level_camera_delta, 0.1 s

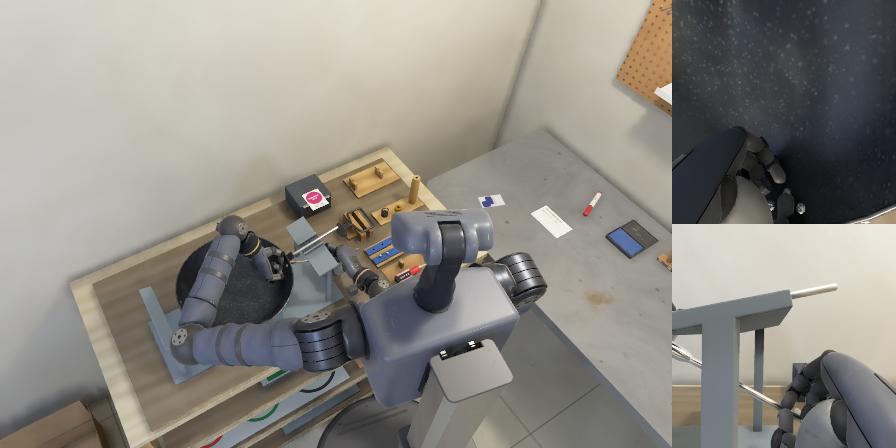R -18 1387 960, -78 55 30, -11 -59 80, 0, tips 17 42 105, 19 56 107, 7 45 63, -11 43 56, -22 42 51. L -122 1311 887, 75 53 40, 16 -72 67, 4, tips 18 -33 106, 18 -60 108, 6 -43 74, -10 -40 66, -22 -39 59. Base. Camera 1478, 1 78 62, 100 -2 0

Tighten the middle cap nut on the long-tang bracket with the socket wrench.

R500500500t505522485i509470468r501499499l500500500 L501500500500500500501t500500500i500500500m500500500r500500500l500500500 B500500500
